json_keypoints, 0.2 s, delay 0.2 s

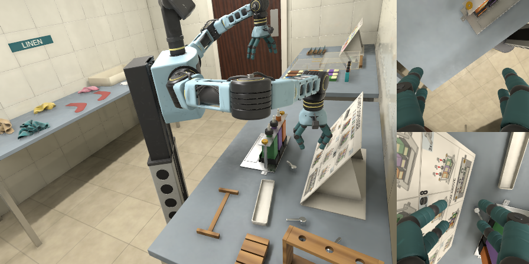R 473 -254 189, 1 1 -100, -96 28 0, 45, tips 18 -31 131, 19 30 131, -19 30 131, -19 -30 131. L 438 287 401, 0 0 -100, -93 -36 0, 112, tips 19 66 131, 19 -67 131, -19 -66 131, -19 66 131. Base. Camera 153 -1004 686, -7 89 -46, 99 -1 -17
{"right": {"points": [472.5, -255.0, 309.4, 504.2, -263.5, 189.6, 442.0, -245.3, 189.3], "thumb": [18.5, -30.6, 131.1], "index": [18.6, 30.4, 131.2], "middle": [-18.6, 30.4, 131.2], "ring": [-18.6, -30.5, 130.9]}, "left": {"points": [438.1, 287.0, 521.4, 376.8, 263.7, 401.3, 499.8, 310.8, 401.5], "thumb": [18.6, 66.2, 131.1], "index": [18.6, -66.6, 130.6], "middle": [-18.6, -65.9, 130.7], "ring": [-18.6, 65.8, 131.0]}, "base": [0.0, 0.0, 0.000]}

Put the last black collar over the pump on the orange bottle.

{"right": {"points": [408.0, -354.0, 257.9, 438.9, -343.5, 137.9, 377.2, -364.7, 138.0], "thumb": [18.5, -30.8, 131.1], "index": [18.6, 30.0, 131.2], "middle": [-18.6, 30.5, 131.3], "ring": [-18.6, -30.8, 130.9]}, "left": {"points": [438.0, 286.5, 521.5, 376.9, 263.4, 401.3, 499.5, 310.4, 401.7], "thumb": [18.6, 66.2, 130.7], "index": [18.6, -66.5, 130.6], "middle": [-18.6, -65.8, 130.8], "ring": [-18.6, 65.1, 131.3]}, "base": [-0.1, 0.2, 0.000]}
